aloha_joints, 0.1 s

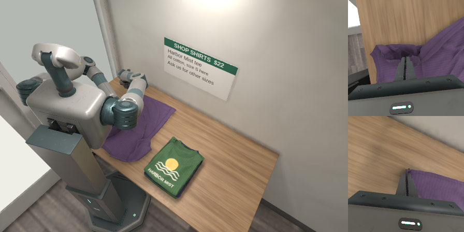R joints 69 -9 -111 40 -110 56 -111, 741 71 36, 30 -5 -95, -9 -100 2, 4. L joints 74 4 -119 123 -116 92 17, 334 34 117, 10 27 -96, 94 -34 0, 4. Torso joints 936. Base. Camera -431 -571 1319, 61 13 -78, 26 -97 4
[1.288, 0.061, -2.072, 2.148, -2.023, 1.598, 0.300, 0.03, 1.202, -0.165, -1.945, 0.701, -1.920, 0.974, -1.940, 0.03, 0.936, 0.000, 0.000, 0.000]

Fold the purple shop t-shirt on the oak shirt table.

[1.330, 0.107, -2.069, 2.200, -2.000, 1.617, 0.293, 0.00, 1.236, -0.119, -1.952, 0.802, -1.963, 0.956, -1.842, 0.00, 0.936, 0.000, 0.000, 0.000]
